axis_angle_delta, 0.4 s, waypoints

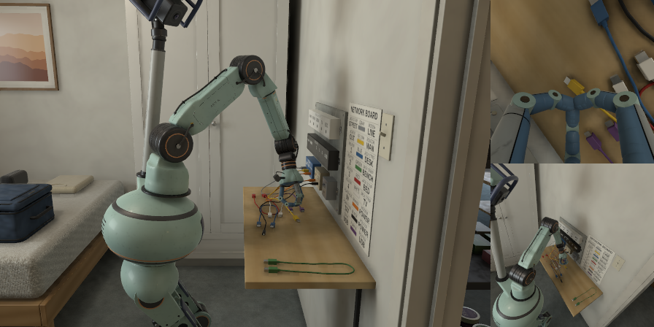R 448 15 852, 1 -42 -91, -1 91 -42, 0, tips 0 -5 131, 8 5 130, -8 5 130. Base. Camera -144 -1226 1344, 29 93 -23, 96 -30 1

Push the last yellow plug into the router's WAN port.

position: -0.1 0.3 -0.3; rotation: 0.31 0.32 0.89 1.1; gripper: 2.1; thumb: 0.0 -1.8 0.3; index: 1.1 0.6 0.2; middle: -1.1 0.6 0.2
base: 0.0 0.0 0.0
